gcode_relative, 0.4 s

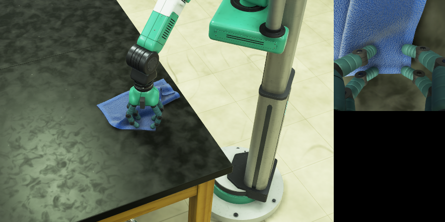R 242 573 931, 0 1 -100, -96 -28 0, 34, tips 18 -25 146, 18 25 146, -18 25 146, -18 -25 146. Camera -224 1581 2038, 26 -67 -69, -93 -36 0

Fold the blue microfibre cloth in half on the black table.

G91 G1 X10.4 Y3.3 Z0.0 A0.0 B0.0 C0.0 S0.0
M100 (thumb) 0.0 15.1 -5.3
M100 (index) 0.0 -20.8 -7.5
M100 (middle) 0.0 -21.0 -7.4
M100 (ring) 0.0 21.1 -7.7
